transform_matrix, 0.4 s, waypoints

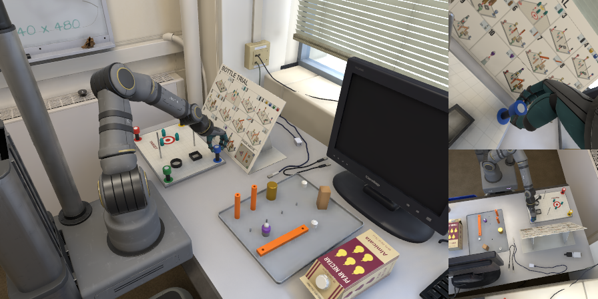R 468 261 809, 0 0 -100, 100 0 0, 23, tips 13 21 104, 21 56 106, 5 56 105. Base. Camera -38 -600 1541, 43 68 -60, 84 -54 -1
matrix: 0.000 1.000 0.003 0.468 1.000 0.000 0.002 0.261 0.002 0.003 -1.000 0.809; gripper: 0.023; thumb: 0.013 0.021 0.104; index: 0.021 0.056 0.106; middle: 0.005 0.056 0.105
base: 0.000 0.000 0.000

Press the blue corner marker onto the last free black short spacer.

matrix: 0.000 1.000 0.002 0.467 1.000 0.000 0.003 0.260 0.003 0.002 -1.000 0.797; gripper: 0.005; thumb: 0.018 0.057 0.088; index: 0.017 0.036 0.098; middle: 0.005 0.039 0.098
